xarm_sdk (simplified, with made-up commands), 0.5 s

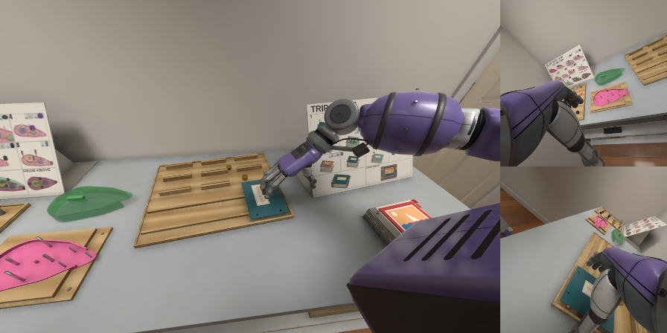R 414 -301 95, -1 2 -100, 26 97 2, 96, tips 15 -23 116, 21 115 118, 4 117 119, -12 118 114. L 290 380 362, 0 1 -100, -100 0 0, 96, tips 15 12 123, 21 -106 124, 4 -106 125, -13 -107 122. Base. Head -29 39. Camera 177 -42 449, 68 -38 -63, -49 -87 0
right.set_servo_cartesian([414.3, -301.5, 94.9, 179.1, -0.9, 165.1])
right.set_gripper_position(850)
right.move_thumb(15.3, -23.1, 116.0)
right.move_index(20.9, 115.0, 117.9)
right.move_middle(3.9, 116.9, 118.5)
right.move_ring(-12.2, 118.5, 114.4)
left.set_servo_cartesian([290.1, 379.6, 361.9, -179.9, 0.3, -90.0])
left.set_gripper_position(850)
left.move_thumb(15.0, 12.0, 123.1)
left.move_index(21.1, -105.6, 124.2)
left.move_middle(4.0, -106.2, 125.3)
left.move_ring(-12.6, -106.9, 121.5)
base.move(0.0, 0.0, 0.0)
head.move(-29.3, 38.7)

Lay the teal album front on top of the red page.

right.set_servo_cartesian([461.4, -256.6, 56.0, 179.4, -1.1, 162.7])
right.move_thumb(15.3, -23.8, 115.6)
right.move_index(20.9, 116.9, 116.8)
right.move_middle(3.9, 117.9, 118.3)
right.move_ring(-12.2, 118.3, 114.5)
left.set_servo_cartesian([290.0, 379.7, 361.8, -179.9, 0.2, -90.0])
base.move(0.0, 0.1, 0.0)
